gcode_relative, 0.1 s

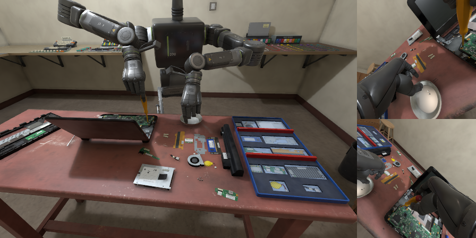R 517 -213 140, 6 8 -100, 100 0 6, 8, tips 14 30 125, 15 60 126, 7 45 63, -10 43 56, -22 41 51. L 550 -48 43, 0 0 -100, -94 34 0, 9, tips 15 -30 125, 15 -64 126, 6 -43 75, -10 -40 66, -21 -39 60. Base. Camera 1098 -164 399, -83 12 -54, 16 99 -2

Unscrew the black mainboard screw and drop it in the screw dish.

T1 G91 G1 X-0.4 Y0.8 Z-0.3 A0.2 B0.3 C-11.5 S0.0
T2 G91 G1 X0.0 Y0.0 Z0.0 A0.0 B0.0 C0.0 S9.3
